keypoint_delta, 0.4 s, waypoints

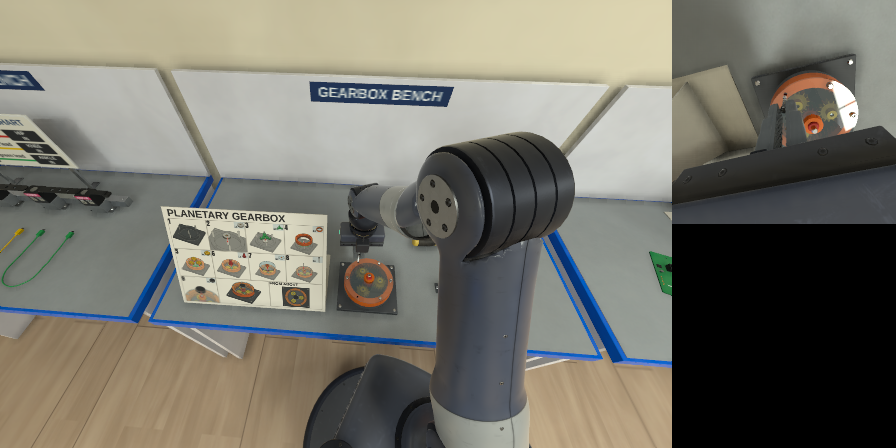R 66 638 379, 0 100 0, 100 0 -1, 8. Base. Camera 751, 0 80 61, 100 0 0

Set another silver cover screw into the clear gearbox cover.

R501511500508500499493500500 B500500500
